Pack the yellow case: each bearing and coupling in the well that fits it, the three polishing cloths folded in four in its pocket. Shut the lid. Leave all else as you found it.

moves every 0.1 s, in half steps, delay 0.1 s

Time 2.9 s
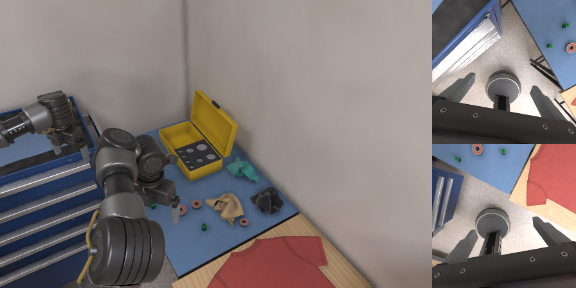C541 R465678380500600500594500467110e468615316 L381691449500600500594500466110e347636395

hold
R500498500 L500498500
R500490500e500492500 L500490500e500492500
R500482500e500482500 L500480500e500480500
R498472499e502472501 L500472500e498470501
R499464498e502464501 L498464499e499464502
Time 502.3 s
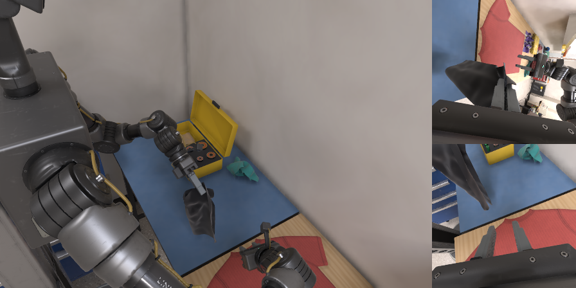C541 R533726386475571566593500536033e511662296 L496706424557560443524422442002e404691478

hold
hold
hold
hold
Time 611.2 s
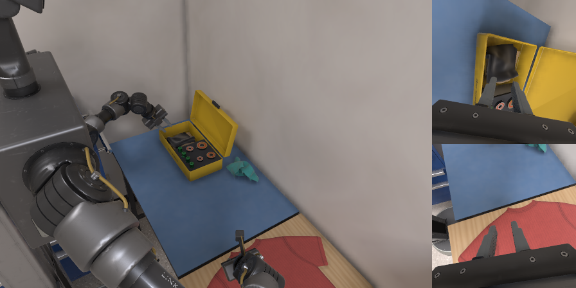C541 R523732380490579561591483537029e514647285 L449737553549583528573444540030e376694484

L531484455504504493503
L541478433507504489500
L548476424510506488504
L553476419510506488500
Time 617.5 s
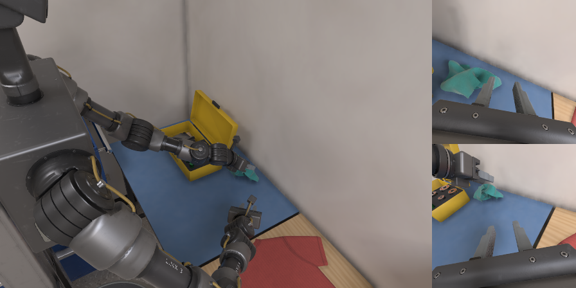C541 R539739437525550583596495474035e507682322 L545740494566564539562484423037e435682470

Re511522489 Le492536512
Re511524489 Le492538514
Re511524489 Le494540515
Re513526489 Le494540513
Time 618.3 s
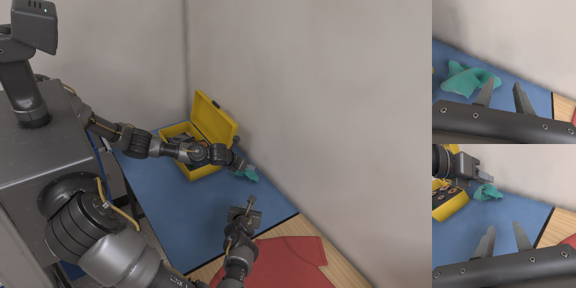C541 R539738437525550583596495474035e512693317 L545740494566564539562484423037e432699476

Re514526494 Le502538509
Re514526494 Le502538509
Re514526494 Le502538509
Re514526495 Le504538509
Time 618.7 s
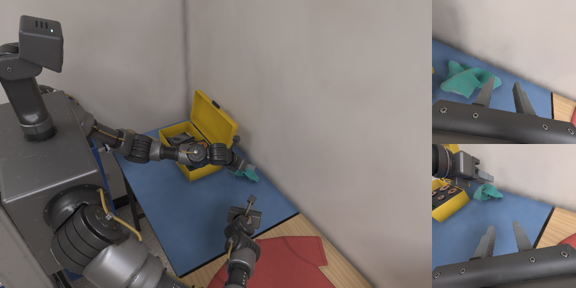C541 R539738437525550583596495473035e514697316 L545739493566564539562484423037e432705478

Re514526495 Le504536507
Re513524497 Le504534507
Re515522498 Le507534506
Re515522498 Le507534506
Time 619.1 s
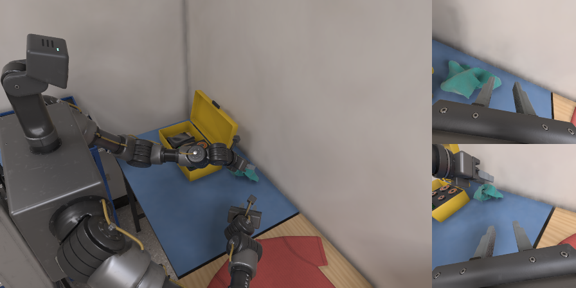C541 R539738437525550583596495473035e517702315 L545739494566564539562484423037e432713479

Re515522500 Le507534504
Re515524500 Le507534504
Re515522500 Le509534505
Re516522500 L500500500e510534503
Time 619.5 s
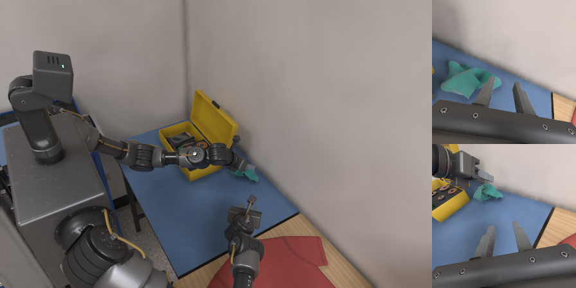C541 R539738437525550583596495474035e520707315 L545739494566564539562484423037e433720481

Re516522502 Le510534503
R500500500e516520502 Le512534503
Re515518504 Le510530501
Re513514504 Le510526501
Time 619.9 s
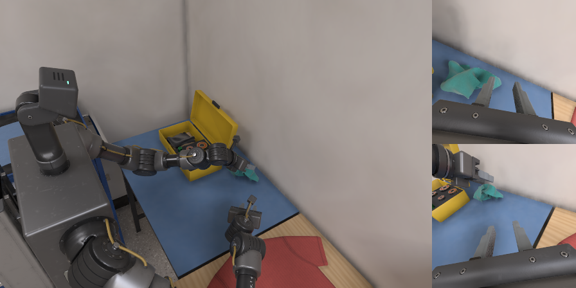C541 R539738437525550583596495473035e523711315 L545739494566564539562484423037e435727481

Re510512503 L500502500e508522500
Re508512502 Le506518500
Re508508502 Le506514500
hold
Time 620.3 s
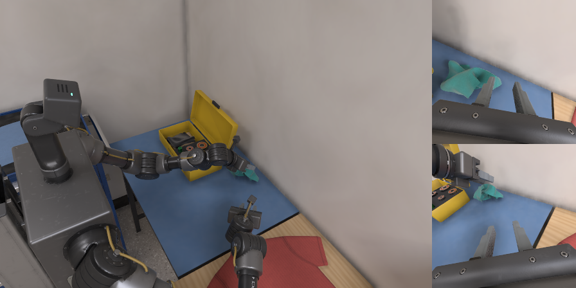C541 R539738437525550583596495474035e525714316 L545740494566564539562484423037e437732481

R500502500e504506501 Le504510501
Re504506501
hold
hold
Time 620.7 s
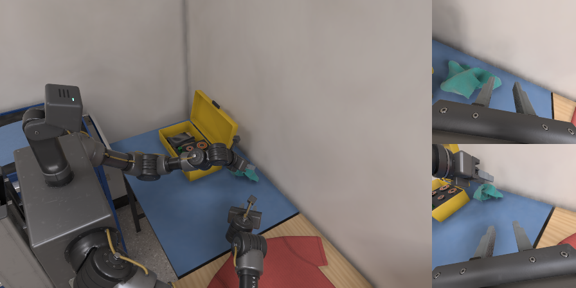C541 R539739437525550583596495474035e526715316 L545740494566564539562484423037e438734481

hold
hold
L508512500500502508500
L518524503498504516500
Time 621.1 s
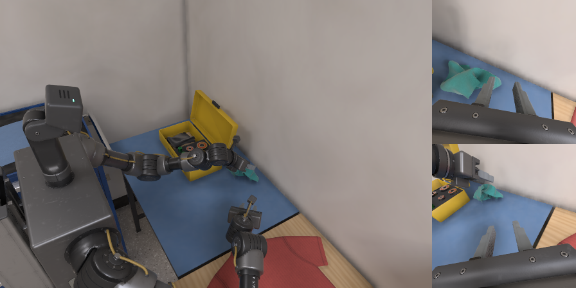C541 R539738437525550583596495474035e526715316 L545740494566564539562484423037e438734481

L527530501494508523500
L527534501493508525500
L529536502493508527500
L529536502494508528500
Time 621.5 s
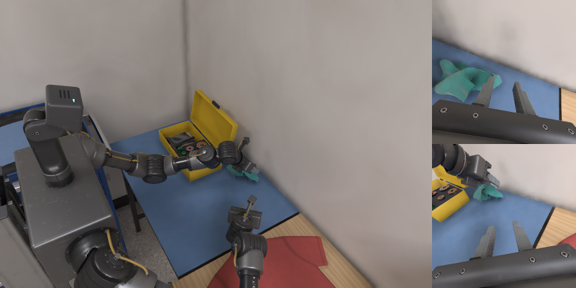C541 R539739437525550583596495474035e526715316 L551746494556576533560491420037e445730476

L529536502494510529500
L527536501493510527500
L522538504494508521500
L515542504496504513500
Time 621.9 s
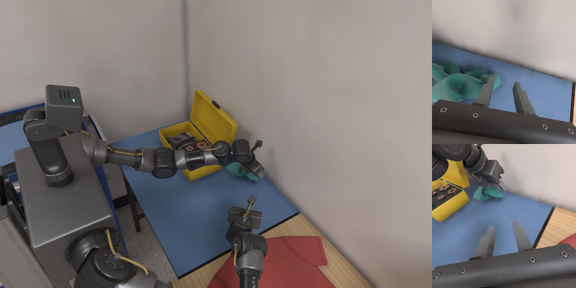C541 R539739437525550583596495474035e526715316 L557755495541587526555498417037e458713471

L508546508498502508500
L504542509
L502538507
L501532504
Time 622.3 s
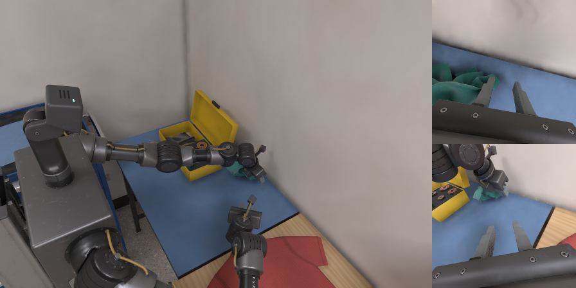C541 R539739437525550583596495474035e526715316 L558764496538589524554500416037e461705469

L499522504
L498516501
L498510499
hold
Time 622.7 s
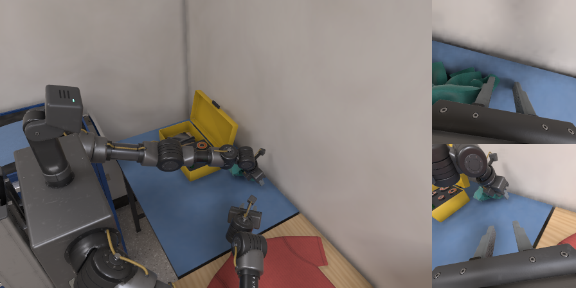C541 R539738437525550583596495474035e526715316 L558767496539589525554500416037e462703468

hold
L499506496
L501506490
L502506486
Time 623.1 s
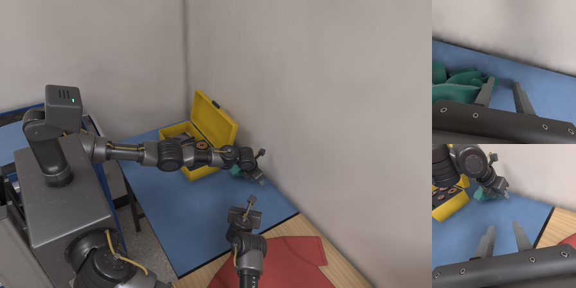C541 R539738437525550583596495474035e526715316 L558767496539589525554500416037e462703468

L503506482
L503504480
L504504478
L503504480
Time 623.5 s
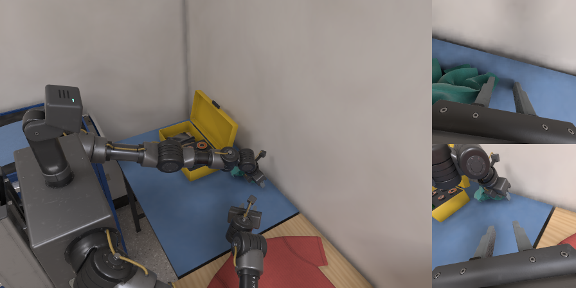C541 R539739437525550583596495474035e526715316 L559767493538589525554500416037e463703466

L503504482
L502504484
L502504486
L501498490
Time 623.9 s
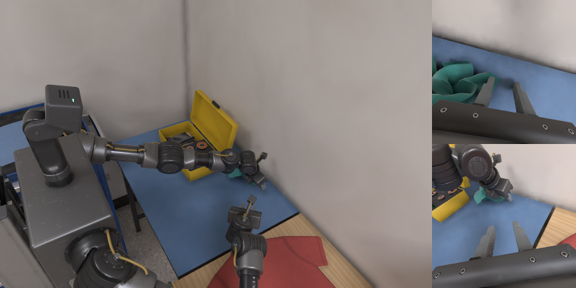C541 R539738437525550583596495474035e526715316 L560767490538589525554500416037e463703464

L497492495
L497486503
L496484507
L498486508
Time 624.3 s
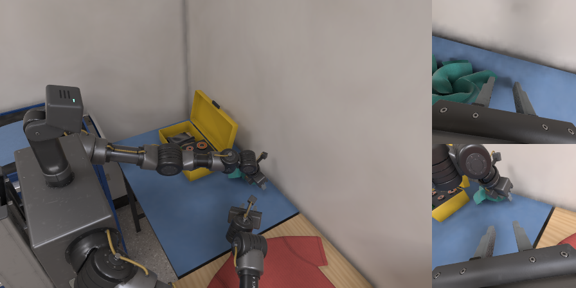C541 R539739437525550583596495474035e526715316 L560765490538589525554500416037e462706465

L496490505
L499490504
L497492503
L499494504
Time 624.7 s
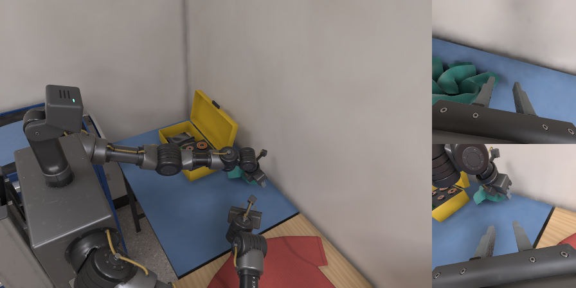C541 R539739437525550583596495474035e526715316 L559763491538589524554500416037e461707466

hold
hold
hold
L501502502504494499500
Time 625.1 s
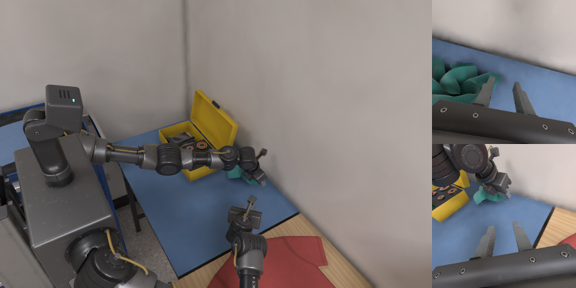C541 R539739437525550583596495474035e526715316 L559763491538589524554500416037e461707467

L504502509509488498497
L505502512511482497500
L505504514511480497500
L501508513509486496500
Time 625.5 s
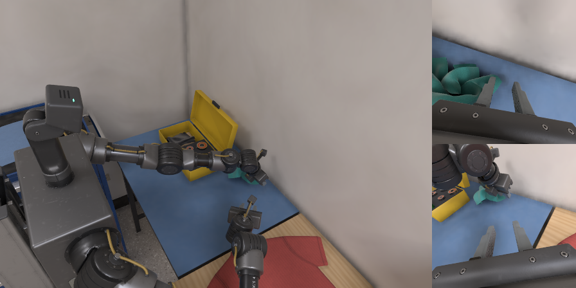C541 R539739437525550583596495474035e526715316 L560764493537586534563504423034e464702463

L497512510
L493518509
L496514507
L495512503e509484496
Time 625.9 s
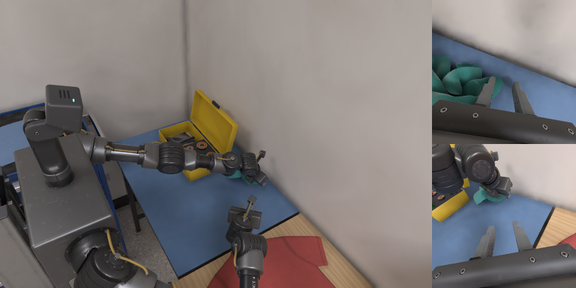C541 R539739437525550583596495474035e526715316 L559766495537585537565505424034e465701462

L498508501e510476494
hold
hold
hold
